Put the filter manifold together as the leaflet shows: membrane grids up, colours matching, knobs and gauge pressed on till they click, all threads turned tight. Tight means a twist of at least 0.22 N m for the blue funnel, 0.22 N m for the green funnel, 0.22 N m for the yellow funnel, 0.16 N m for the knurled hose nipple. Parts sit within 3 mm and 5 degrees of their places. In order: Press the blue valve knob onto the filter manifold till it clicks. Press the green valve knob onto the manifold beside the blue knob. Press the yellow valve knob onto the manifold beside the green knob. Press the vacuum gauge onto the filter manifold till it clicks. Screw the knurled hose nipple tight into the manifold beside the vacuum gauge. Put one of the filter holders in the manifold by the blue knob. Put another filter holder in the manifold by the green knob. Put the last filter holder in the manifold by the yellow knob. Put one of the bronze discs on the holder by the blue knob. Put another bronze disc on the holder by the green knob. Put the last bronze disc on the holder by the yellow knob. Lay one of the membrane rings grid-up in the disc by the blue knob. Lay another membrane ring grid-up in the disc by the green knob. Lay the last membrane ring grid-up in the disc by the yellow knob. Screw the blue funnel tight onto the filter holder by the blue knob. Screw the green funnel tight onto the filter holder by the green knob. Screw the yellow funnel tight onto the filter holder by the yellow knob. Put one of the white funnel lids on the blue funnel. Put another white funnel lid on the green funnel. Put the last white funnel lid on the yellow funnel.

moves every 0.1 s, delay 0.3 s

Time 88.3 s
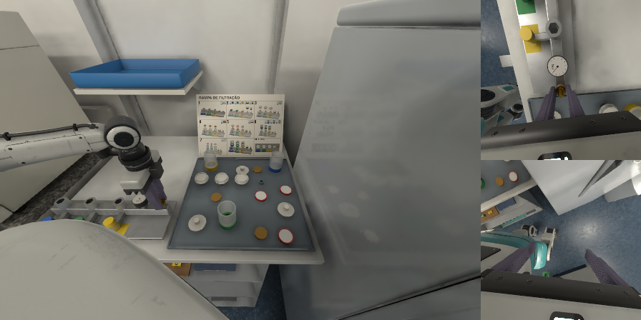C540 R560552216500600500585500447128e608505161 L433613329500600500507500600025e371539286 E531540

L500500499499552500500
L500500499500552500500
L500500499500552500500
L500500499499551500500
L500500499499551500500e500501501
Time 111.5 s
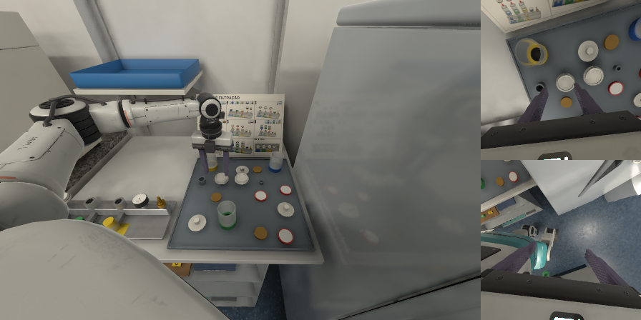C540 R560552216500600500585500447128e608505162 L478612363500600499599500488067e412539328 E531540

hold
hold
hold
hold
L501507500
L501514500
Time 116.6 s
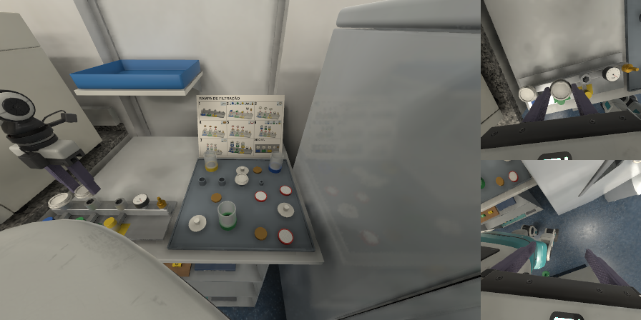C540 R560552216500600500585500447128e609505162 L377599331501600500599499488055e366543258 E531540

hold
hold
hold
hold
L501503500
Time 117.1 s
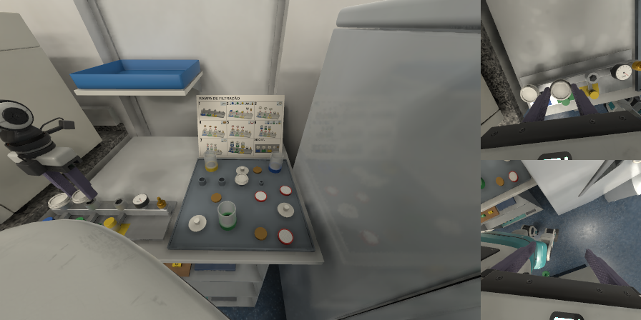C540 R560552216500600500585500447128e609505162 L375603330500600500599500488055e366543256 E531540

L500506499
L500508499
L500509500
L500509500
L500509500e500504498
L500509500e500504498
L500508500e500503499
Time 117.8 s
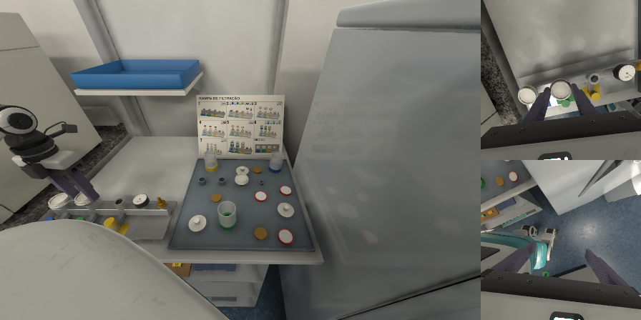C540 R560552216500600500585500447128e608505162 L375607330500600500599500488055e366543256 E531540

hold
hold
hold
L500501500500500500512
hold
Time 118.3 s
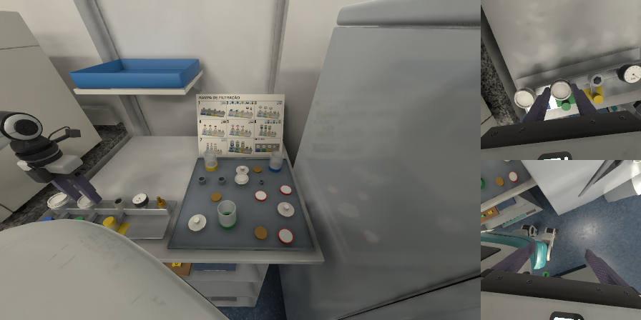C540 R560551216500600500585500447128e608505162 L375609330500600500599500488055e366544256 E531540

hold
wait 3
L500493500
L500480501
L507472502
L519471505
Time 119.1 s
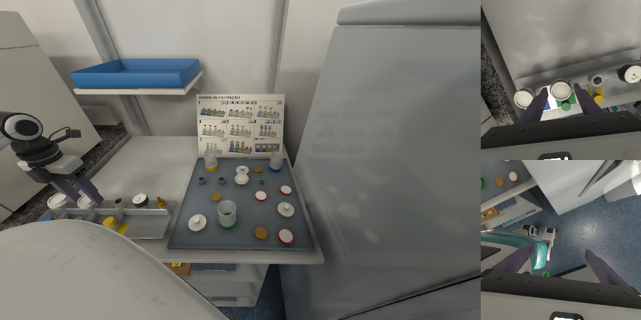C540 R560551216500600500585500447128e608505162 L375609330500600500599500488067e366544256 E531540

L533479509
L544492512500501500500e501500523
L550502514e502503527
L552506514
L552506514500501499500
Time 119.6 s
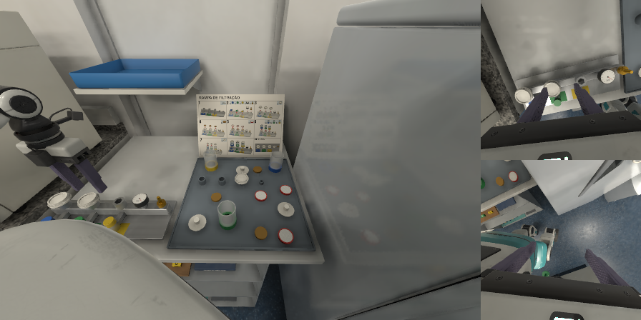C540 R560552216500600500585500447128e608505162 L388597334500600500599500488067e366542263 E531540

L552506514
L552506514500501499500
L552507514
L551507514500501500500
L551506514
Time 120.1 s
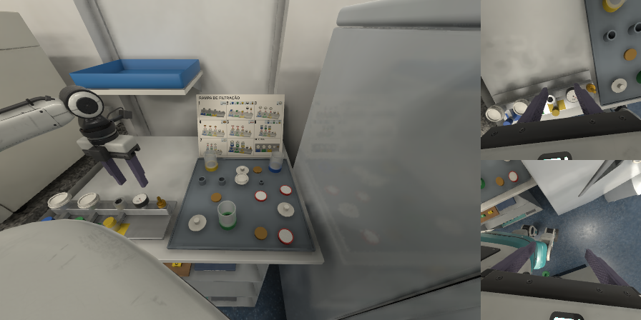C540 R560552216500600500585500447128e608505162 L413600340500600500599500486067e369541278 E531540

L551506515500501499500
L552506515
L552506514501501499500
L552506514
Re500500501 L551506514501501499500e537497534
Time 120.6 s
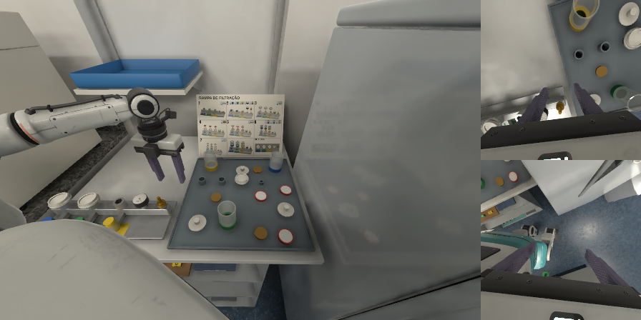C540 R560552216500600500585500447128e608505162 L445604348499600499599500485067e383538306 E531540

L551506514500502499500
L551505514
L551506514
L551507514501501500500
L551507514
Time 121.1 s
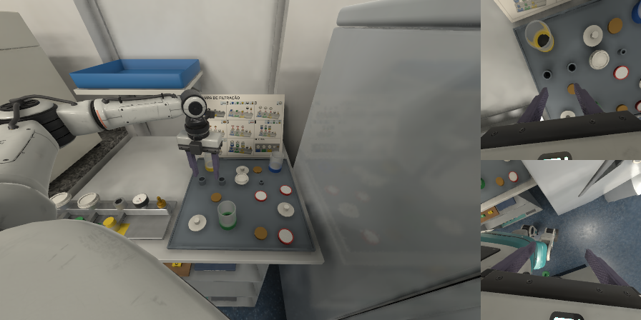C540 R560552216500600500585500447128e608505162 L473607356500600499598500483067e405537324 E531540

L545508512501501499500e542502514
L534510509e531501508
L520509506
L508507503
L502504501
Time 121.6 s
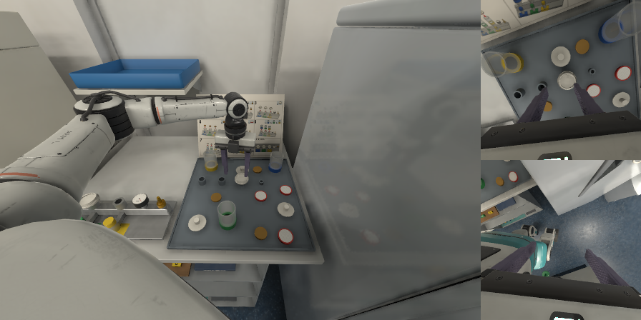C540 R560552216500600500585500447128e608505162 L496611362500600499598500481067e425538332 E531540

hold
L500500500
hold
hold
hold
L500507500
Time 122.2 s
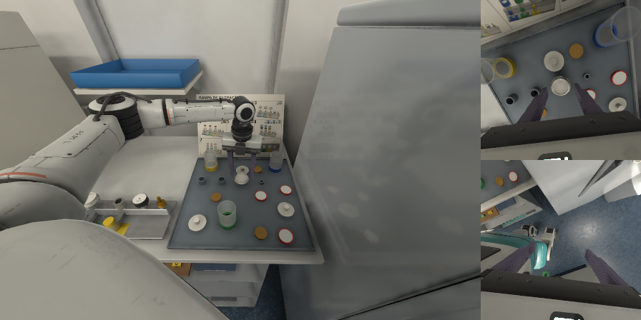C540 R560552216500600500585500447128e608505162 L500614363500600500598500481067e431539333 E531540

L500514501
L499516501
L499514500
L500508500
hold
hold
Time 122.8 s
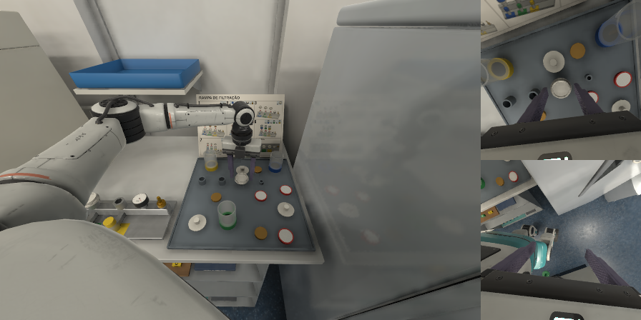C540 R560552216500600500585500447128e608505162 L500618363500600500598500481067e431541333 E531540

L500500500500500500460
L500500500500500500460
L500500500500500500460
L500500500500500500460
L500500500500500500490
L500500500500500500490
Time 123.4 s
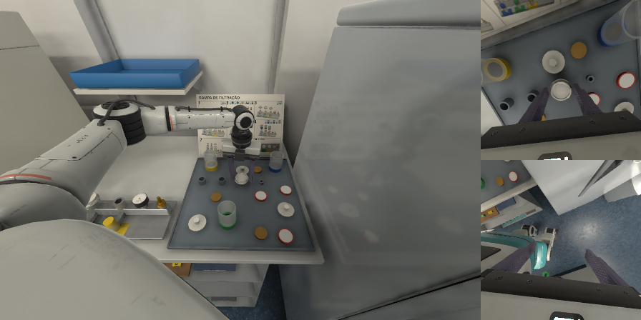C540 R560552216500600500585500447128e608505162 L500620363500600500598500481055e431542333 E531540

L500500500500500500490
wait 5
L500486500
L497473499
L482468494
L465472488
L454479485e455490486
L450486483e454491482
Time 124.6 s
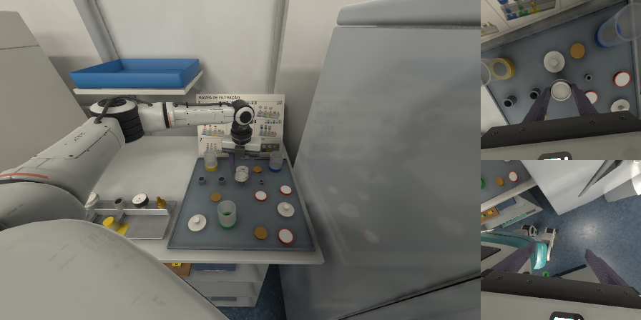C540 R560552216500600500585500447128e608505162 L498613363500600500598500481055e427539333 E531540

L449490482e454495478
L449491482
L449491482
L448491482499499501500
L448492482
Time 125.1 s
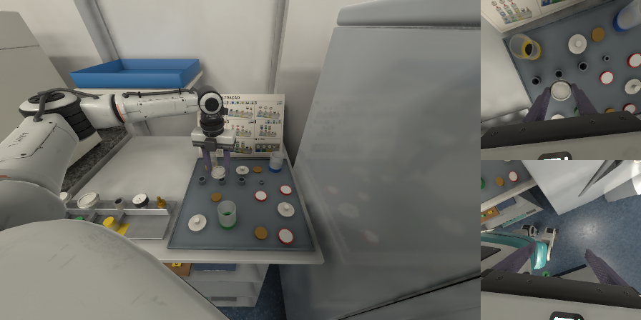C540 R560551216500600500585500447128e608505162 L473603354501600501598499481055e401535322 E531540

L448492483
L448491483
L449491483
L449491483
L448491482
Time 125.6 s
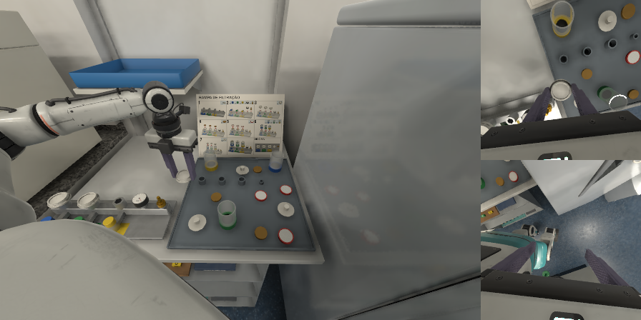C540 R560551216500600500585500447128e608505162 L448599346500600501598500482055e383537306 E531540

L449492482
L449495483
L450501483e490507458
L453508484e493500460
L466516489
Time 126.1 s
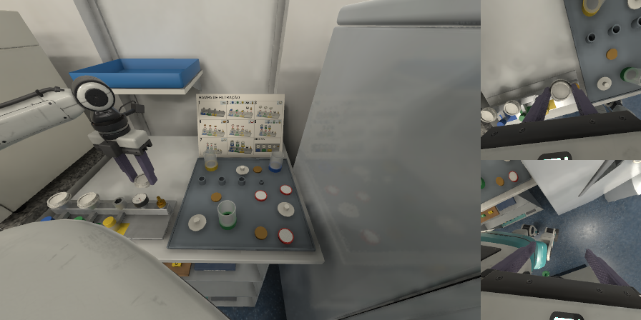C540 R560551216500600500585500447128e608505162 L417594336501600501598499482055e368541277 E531540

L481520494
L493516498
L499508500
L500503500
hold
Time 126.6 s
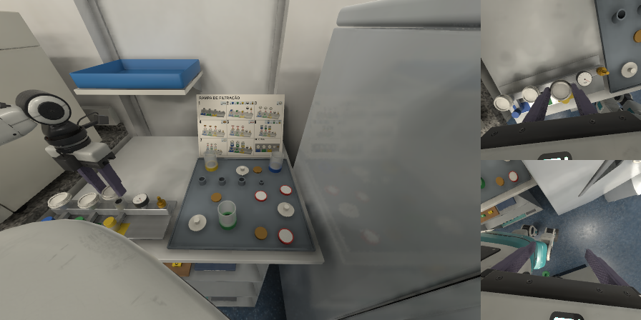C540 R560552216500600500585500447128e608505162 L398601330500600500598500482055e366541263 E531540

hold
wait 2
L501503500
L501506500
L500508500
L500509500
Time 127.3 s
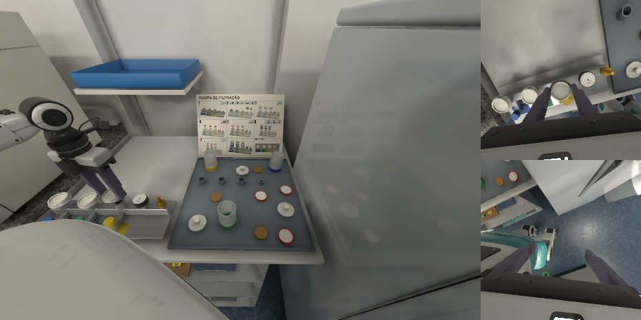C540 R560552216500600500585500447128e608505162 L398602330500600500598500482055e366541262 E531540

L500510500
L500510500
L500509500
L500508500
hold
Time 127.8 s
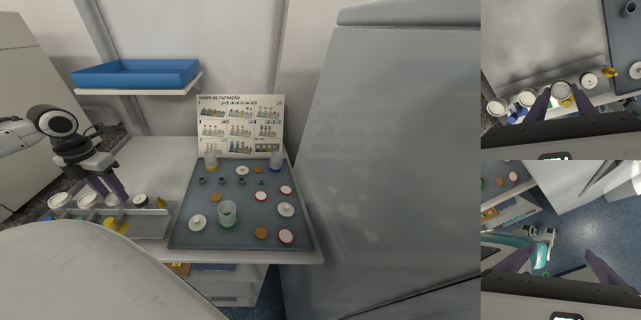C540 R560552216500600500585500447128e608505162 L398607330500600500598500482055e366541262 E531540

hold
hold
L500501500500500500512
hold
hold
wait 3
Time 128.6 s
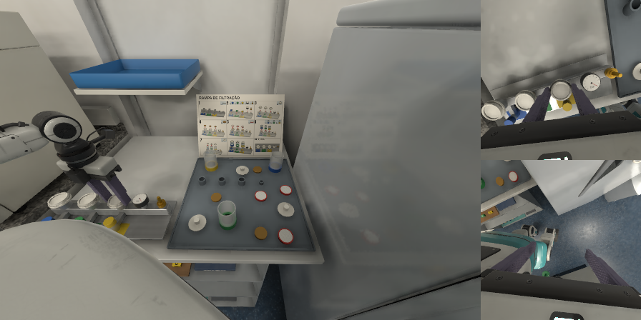C540 R560552216500600500585500447128e608505162 L398610330500600500598500482055e366541262 E531540

L500493500
L500481501
L508472502500500500484e501503508
L522469504
L535476507
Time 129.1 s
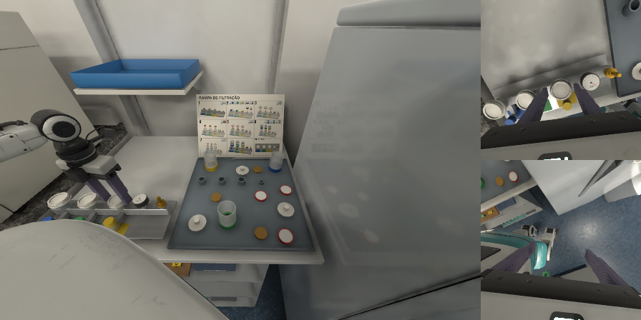C540 R560552216500600500585500447128e608505162 L398608330500600500598500482067e366541262 E531540

L544490509499499500500
L549502510
L550509510500499500500
L550513510
L549514510500499499500
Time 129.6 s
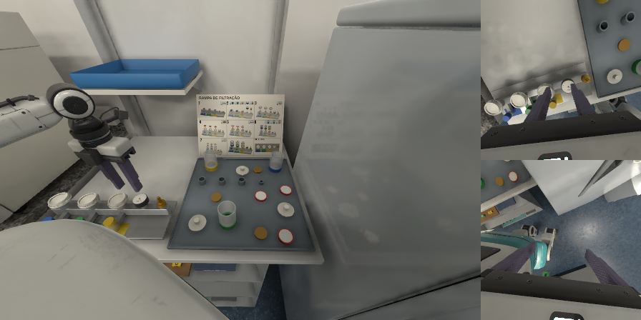C540 R560552216500600500585500447128e608505162 L418597334500600500599500483051e369540278 E531540

L549514510
L549515510
L549515510
L549515510500499500500
L548515510
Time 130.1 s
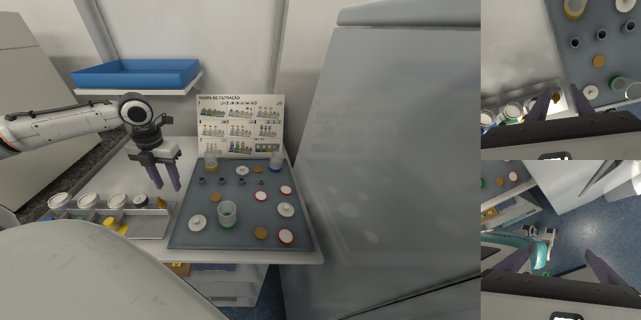C540 R560552216500600500585500447128e608505162 L445605339500600500599500484051e380538302 E531540

L547515510501499499500e535501533
L541515508
L531515506
L519513503
L508508502
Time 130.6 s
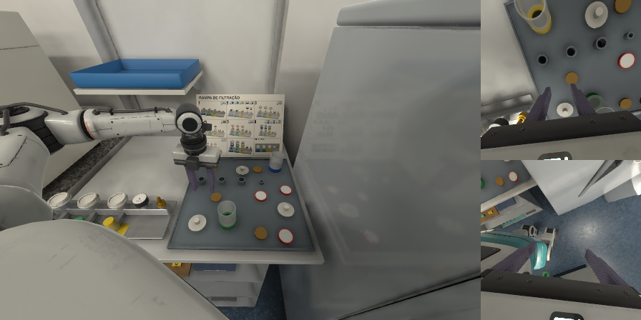C540 R560552216500600500585500447128e608505162 L470613344499600500599500486051e399539321 E531540

L502504501
hold
L499500500
hold
hold
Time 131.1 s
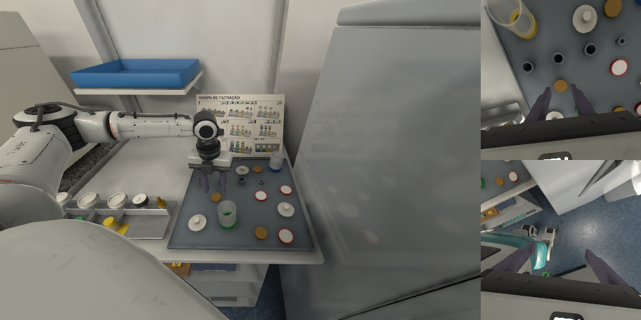C540 R560552216500600500585500447128e608505162 L475617345500600500599500486051e404541324 E531540

hold
L500509500
L500517499
L500519499
L500516500
L500509500
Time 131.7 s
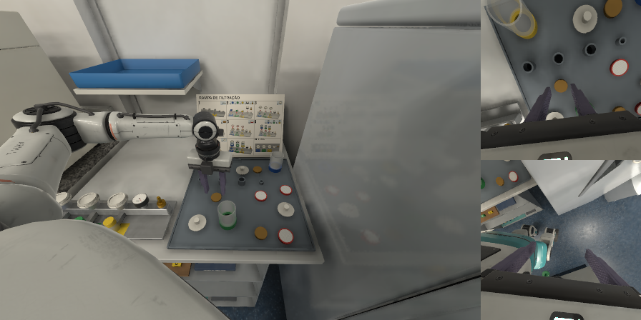C540 R560552216500600500585500447128e608505162 L475618345500600500599500486051e404541323 E531540

hold
L500500500
L500500500500500500460
L500500500500500500460
L500500500500500500460
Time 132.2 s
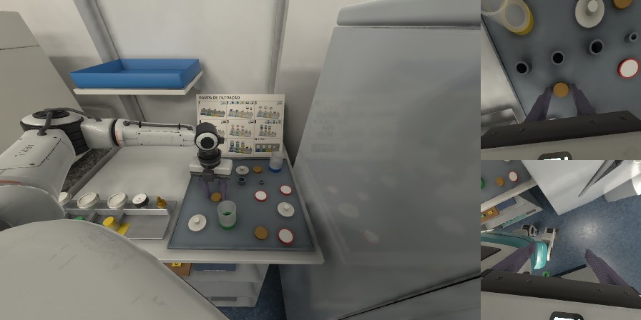C540 R560552216500600500585500447128e608505162 L475625344500600500599500486051e404543324 E531540

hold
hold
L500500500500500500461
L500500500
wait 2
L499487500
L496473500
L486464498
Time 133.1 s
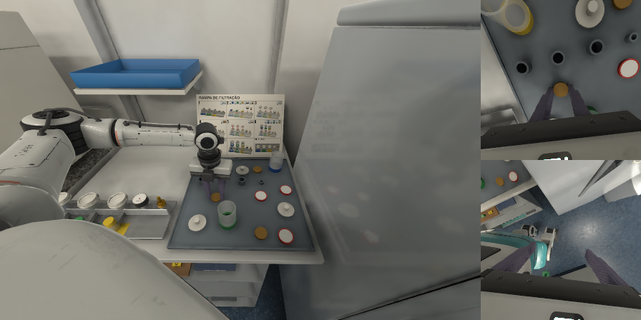C540 R560552216500600500585500447128e608505162 L475625344500600500599500486038e404543324 E531540

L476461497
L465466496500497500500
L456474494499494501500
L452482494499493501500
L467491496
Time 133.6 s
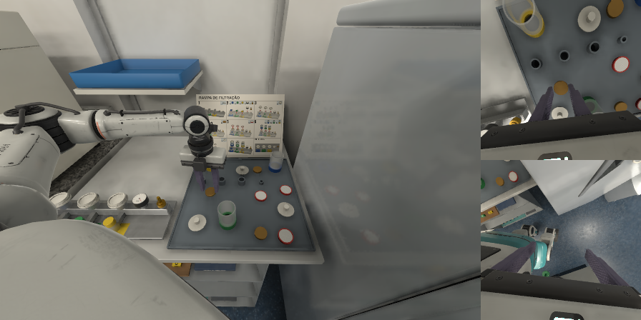C540 R560552216500600500585500447128e608505162 L469611344500600501599500486039e398539320 E531540

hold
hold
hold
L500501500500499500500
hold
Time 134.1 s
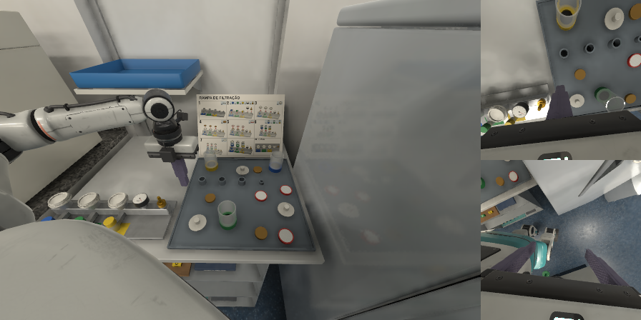C540 R560552216500600500585500447128e609505162 L452603342500600500600500494000e385538308 E531540

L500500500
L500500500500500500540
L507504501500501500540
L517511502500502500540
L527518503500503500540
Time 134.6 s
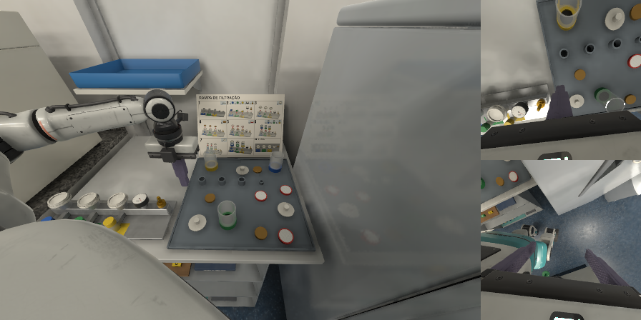C540 R560552216500600500585500447128e608505162 L452603342500600500600500495000e385538308 E531540

L534522504500503500539
L532523504500503500500
L524521503500503500500
L514516501
L505510500
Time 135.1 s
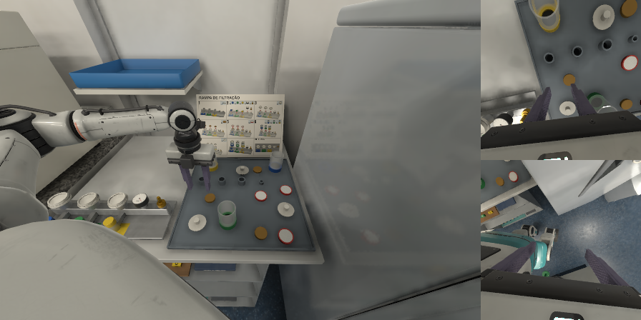C540 R560552216500600500585500447128e608505162 L464611343500600500600500490051e393539315 E531540

hold
L500501501
hold
hold
hold
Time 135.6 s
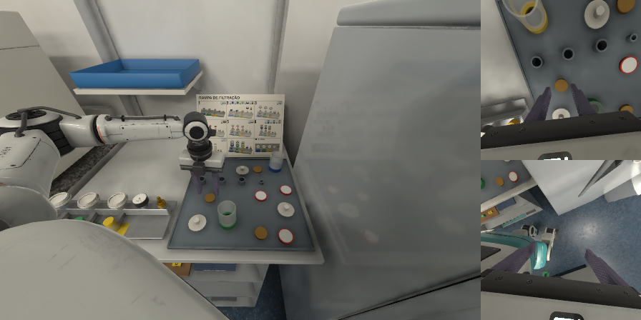C540 R560552216500600500585500447128e608505162 L469617344500600500599500488051e399542320 E531540

L500508499
L501516499
L501519500
L501516500
L500509500
hold
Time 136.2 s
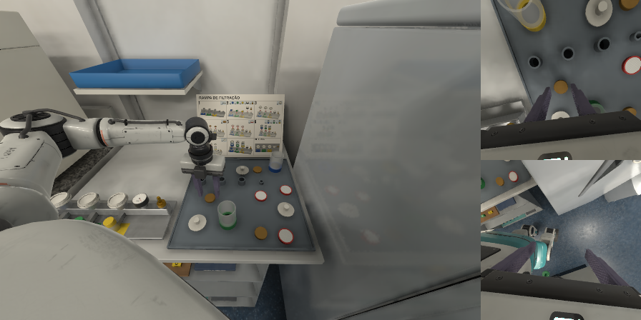C540 R560552216500600500585500447128e608505162 L470623344500600500599500488051e399543320 E531540

L500500500
L500500500500500499460
L499500500500500500460
L499500500500500500460
L500500500500500500460
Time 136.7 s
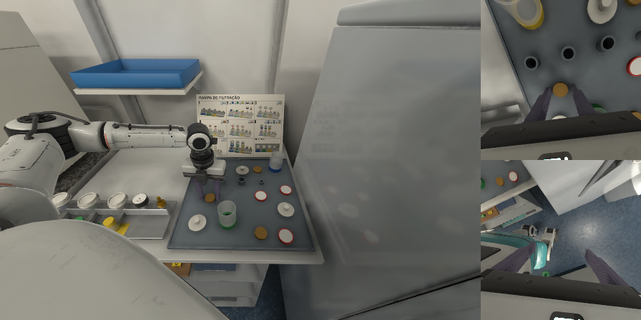C540 R560552216500600500585500447128e608505162 L470625344500600500599500488051e399544320 E531540

L500500500500500500490
L500500500500500500490
L500500500500500500490
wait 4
L499486500
L496472499
L486462498
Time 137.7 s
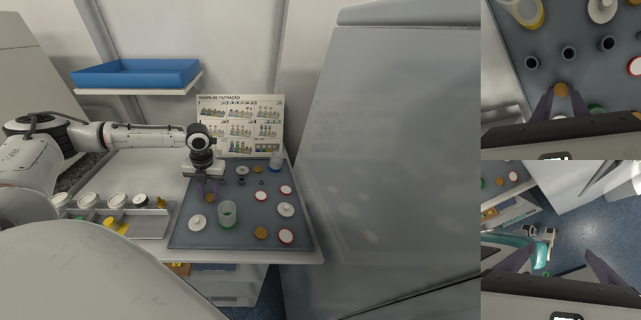C540 R560552216500600500585500447128e608505162 L470625344500600500599500488038e399544320 E531540

L473460497
L461465495500497500500
L453474494500493500500
L448483493499492501500
L447489493499493501500
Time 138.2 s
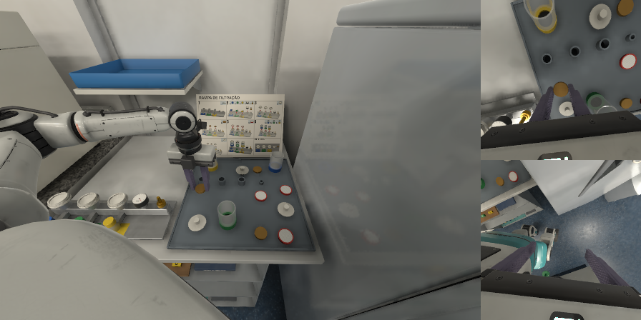C540 R560552216500600500585500447128e608505162 L459607342501600501599499490038e389539312 E531540

L446494494500493501500
L445496494500494500500e476501457
L445496493499494500500e480503457
L445496493500494501500e484503459
L445497493500494501500e489501462
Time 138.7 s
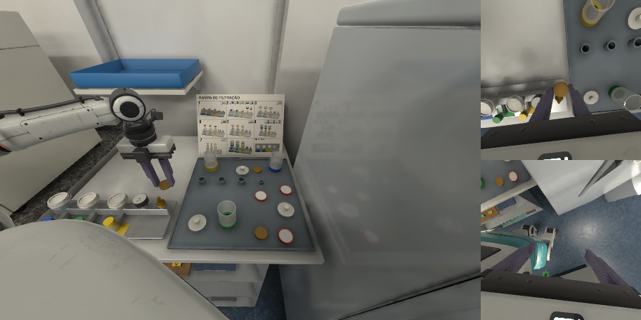C540 R560551216500600500585500447128e608505162 L429601339501600500600499503038e373537289 E531540

L445497493500494501500e493502464
L445497494500494501500e494502468
L445497494500494501500e496501472
L445497493500493501500e498501477
L445497493500493501500
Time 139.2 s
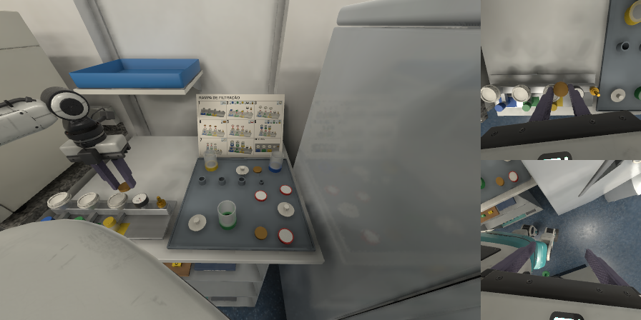C540 R560552216500600500585500447128e608505162 L402599336501600500599499513038e367539272 E531540

L445497494500494501500
L445497494500494501500
L446499493500493501500
L449503494500493501500e501501496
L460509495500495501500
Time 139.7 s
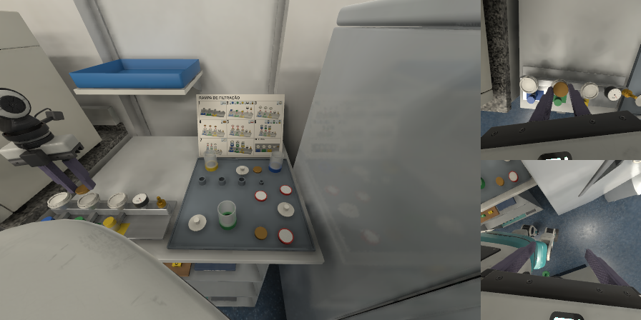C540 R560552216500600500585500447128e608505162 L369598332501600500596499526038e366539258 E531540

L475514497
L488512499
L497507500
L500502501
hold
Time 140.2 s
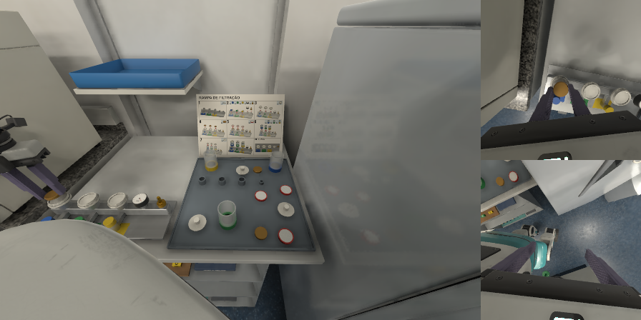C540 R560552216500600500585500447128e609505162 L351602330501600500594500533038e366539257 E531540

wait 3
L500503500
L500506500
L500507500
L501507500
hold
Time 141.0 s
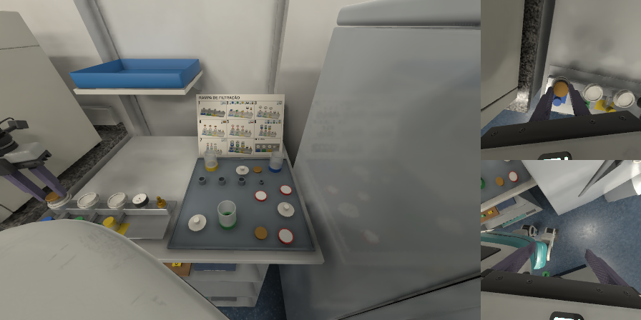C540 R560552216500600500585500447128e608505162 L351604330500600500594500533038e366540257 E531540

L500501500
hold
hold
L500501500500500500512
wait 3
L503494500
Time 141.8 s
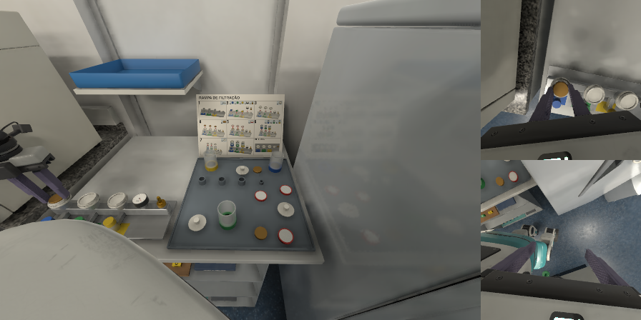C540 R560552216500600500585500447128e608505162 L351606330500600500594500533038e366540257 E531540

L508484499
L521480497500502500500
L538485495500505500500e500500492
L549492495500507500500e500502493
L553497494500507499500e501502496
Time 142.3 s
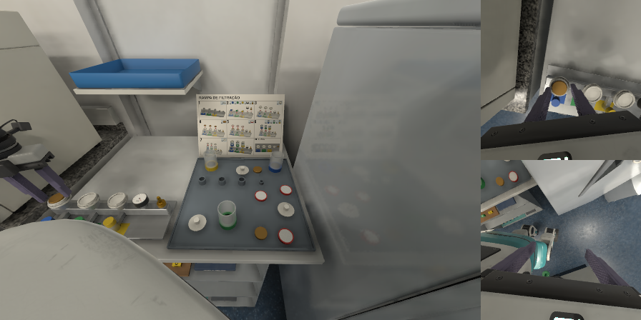C540 R560552216500600500585500447128e608505162 L353603330500600500594500533050e366539256 E531540

L554500494500507499500e500502498
L555502494500507499500e500502504
L555502493499506499500e500502510
L555500494499506499500e499500513
L554501494500507499500e500500517
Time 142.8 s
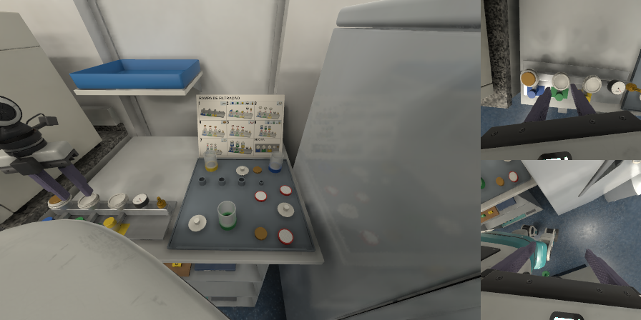C540 R560552216500600500585500447128e608505162 L381599327499600501598501521050e366540253 E531540

L554501494500507499500e501500523
L555501494499506499500e501499529
L555501494499506499500e503498536
L554501494500507499500e506499538
L554501494500507499500e510499544
